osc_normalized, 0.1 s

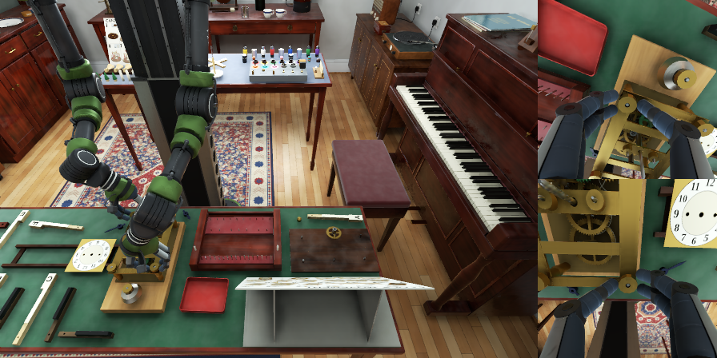R 391 -53 906, 0 -1 -100, 11 -99 1, 24, tips 0 -21 145, 12 20 147, -12 20 146. L 580 68 906, 0 2 -100, 26 -97 -2, 25, tips 0 22 145, 12 -21 146, -12 -20 147. Base. Camera 980 401 1655, -71 0 -71, 1 100 -1

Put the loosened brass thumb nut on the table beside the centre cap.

[0.002, -0.003, 0.000, 0.002, -0.004, -0.309, 0.60, 0.000, 0.000, 0.000, 0.000, 0.000, 0.000, 0.000, 0.000, 0.000, -0.003, 0.001, 0.001, 0.002, 0.003, -0.249, 0.62, 0.000, -0.015, 0.000, 0.000, 0.010, 0.000, 0.000, 0.012, 0.000, 0.000, 0.000, 0.000]
